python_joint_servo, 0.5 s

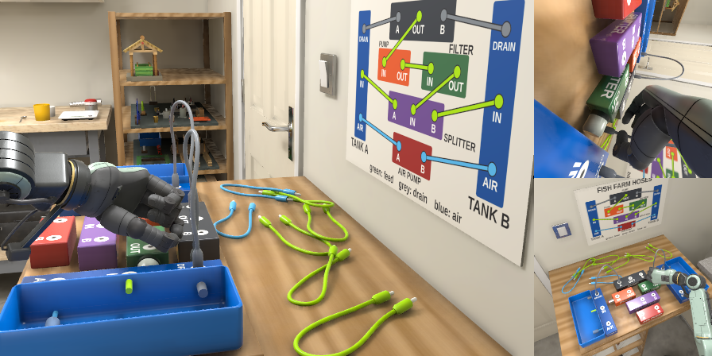R joints 21 -5 123 46 -68 -114, 592 -46 77, 83 -23 -51, 27 96 0, 6, tips 22 38 129, 24 74 131, 8 52 89, -13 49 80. Torso joints 699. Base. Camera 532 -835 371, 22 94 -25, 97 -23 0
arm.servo_j([0.365, -0.095, 2.149, 0.796, -1.194, -1.991])
arm.gripper.move(0.006)
arm.move_thumb(0.022, 0.038, 0.129)
arm.move_index(0.024, 0.074, 0.131)
arm.move_middle(0.008, 0.052, 0.089)
arm.move_ring(-0.013, 0.049, 0.080)
torso.move(0.699)
base.move(0.000, 0.000, 0.000)

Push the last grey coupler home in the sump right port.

arm.servo_j([0.376, -0.048, 2.088, 0.820, -1.201, -1.979])
